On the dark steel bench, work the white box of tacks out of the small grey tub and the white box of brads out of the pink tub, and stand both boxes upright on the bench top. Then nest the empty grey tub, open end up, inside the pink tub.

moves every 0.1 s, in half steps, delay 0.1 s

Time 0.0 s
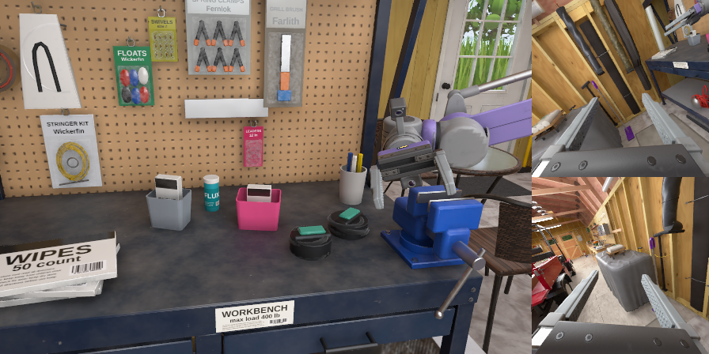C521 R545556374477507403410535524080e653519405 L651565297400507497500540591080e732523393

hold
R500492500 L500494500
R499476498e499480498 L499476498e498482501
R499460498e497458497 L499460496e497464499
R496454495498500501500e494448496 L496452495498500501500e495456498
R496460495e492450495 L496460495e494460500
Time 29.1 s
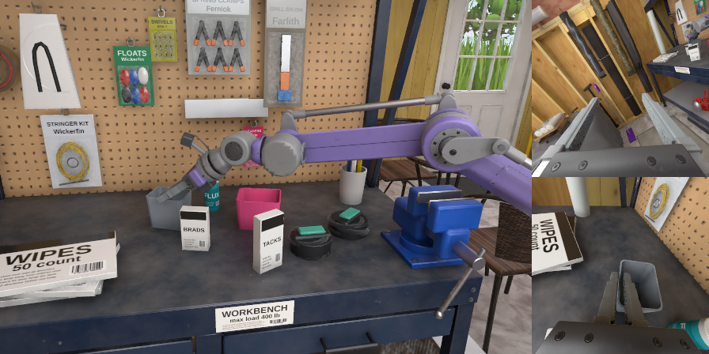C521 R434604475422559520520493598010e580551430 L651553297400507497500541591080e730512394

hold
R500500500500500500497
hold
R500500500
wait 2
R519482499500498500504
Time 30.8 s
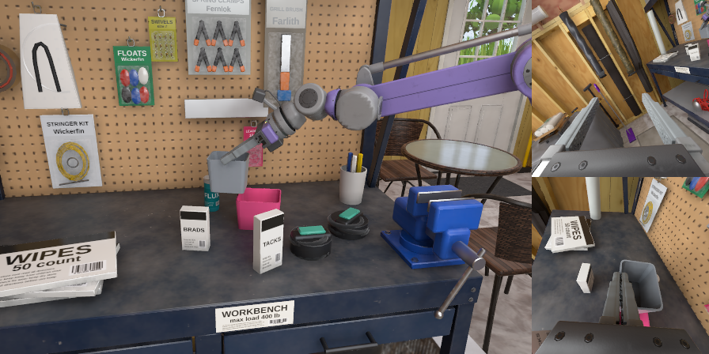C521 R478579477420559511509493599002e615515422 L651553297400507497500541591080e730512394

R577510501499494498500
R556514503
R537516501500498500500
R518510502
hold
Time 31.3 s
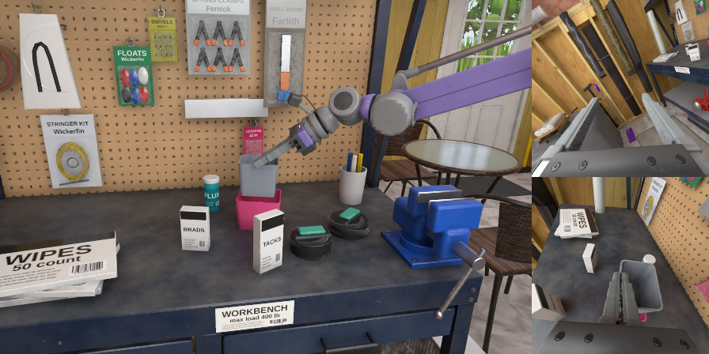C521 R492582477419559509506493600002e623511420 L651553297400507497500541591080e730512394

hold
hold
hold
R500520500
R500542500
R498556501
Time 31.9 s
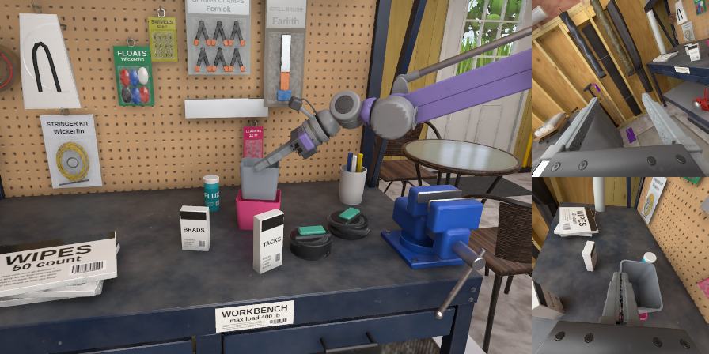C521 R492586477419559509506493600002e621512421 L651553297400507497500541591080e730512394

R498564501
R500560500
R500552500
R500538500
R502526499
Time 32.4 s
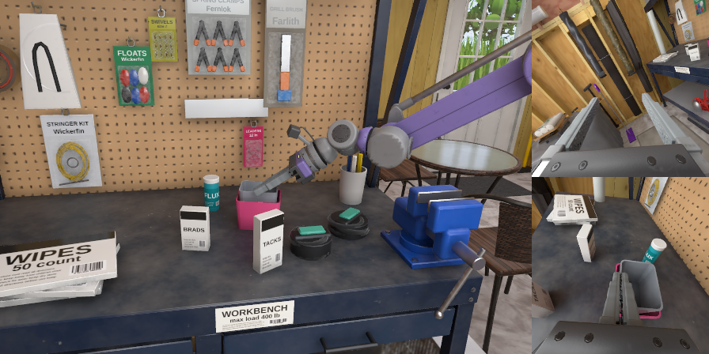C521 R491601477419559509506493600002e615516424 L651553297400507497500541591080e730512394

R502514499
R500504500
hold
hold
R500500500500500500520
hold
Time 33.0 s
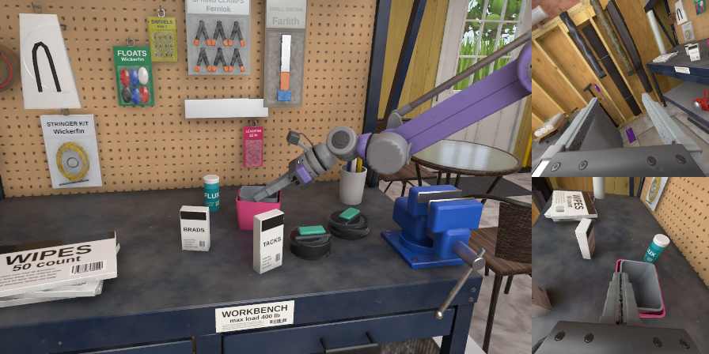C521 R491603477420559509506493600004e614516425 L651553297400507497500541591080e730512394

hold
hold
R503490501
R509472501
R525456497500500500511
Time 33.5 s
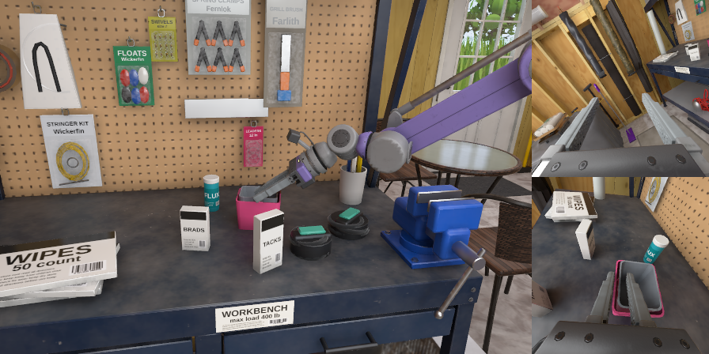C521 R492600477420559509506493600022e616515424 L651553297400507497500541591080e730512394

R543444495
R551442494500500500522
R551450494
R543462495500500500513
R535472496
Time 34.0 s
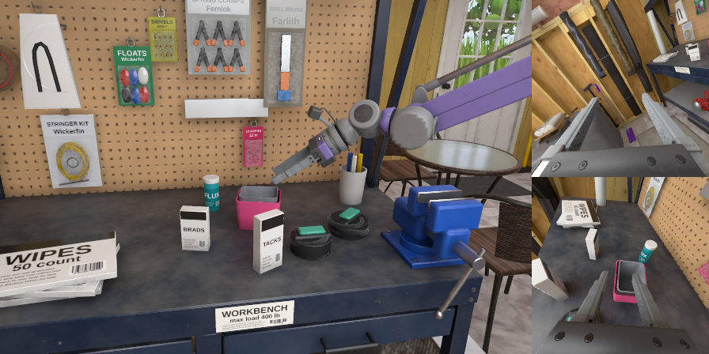C521 R505587476420559509506493600050e630509416 L651553297400507497500541591080e730512394

R523482498
R510492498
hold
hold
hold
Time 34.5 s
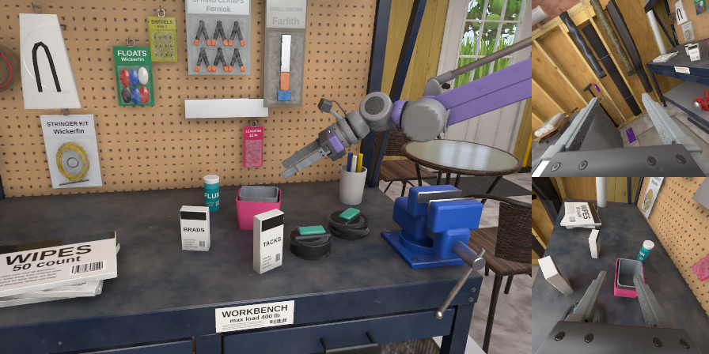C521 R508584475420559509506493600050e633508415 L651553297400507497500541591080e730512394

hold
hold
hold
hold
hold
